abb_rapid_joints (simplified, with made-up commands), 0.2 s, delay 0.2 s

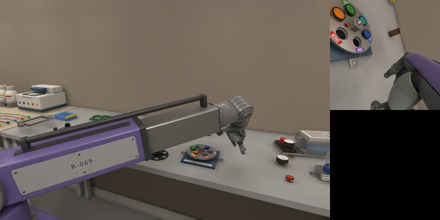R joints 45 98 201 31 -69 -87, 656 -482 74, 19 -37 -91, 86 50 -2, 32, tips 15 13 122, 15 82 123, 7 36 86, -8 32 78, -18 32 70. Torso joints 516. Base. Camera -132 -501 431, 88 38 -27, 40 -92 0
MoveAbsJ [44.9,98.4,201.3,31.1,-69.0,-87.1], v10, fine, tool0;
g_MoveTo 31.6;
Set_thumb [15.0,12.8,121.7];
Set_index [15.2,82.5,123.0];
Set_middle [6.5,36.3,86.0];
Set_ring [-8.4,31.7,78.3];
Set_little [-18.3,32.3,70.3];
Set_torso [516.3];
Set_base [0.0,0.0,0.0];

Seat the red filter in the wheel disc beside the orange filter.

MoveAbsJ [47.0,98.2,213.9,22.7,-61.2,-72.8], v300, fine, tool0;
g_MoveTo 31.5;
Set_thumb [15.2,13.1,121.6];
Set_index [14.9,82.1,122.9];
Set_middle [6.4,36.6,86.6];
Set_ring [-8.4,31.6,78.1];
Set_little [-17.9,32.2,70.3];
Set_base [-0.1,0.1,0.0];
